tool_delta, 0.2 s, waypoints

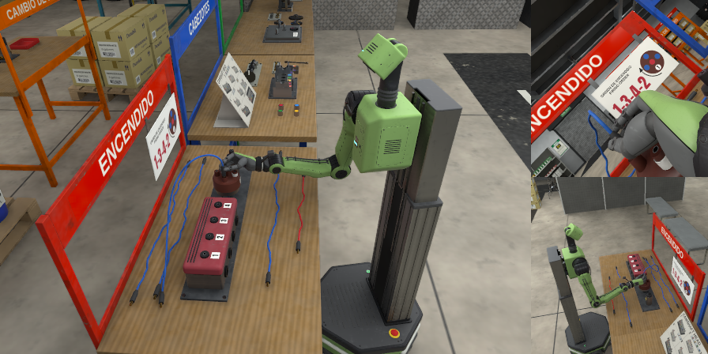R -197 960 1383, -71 2 -70, -69 -20 70, 8, tips 18 34 125, 23 58 127, 4 56 126, -13 51 121. Base. Camera 1149, -2 59 81, 100 3 0

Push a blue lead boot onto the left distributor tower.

R485497501500497502492t503543477i495470486m501486493r501495498 B500500500
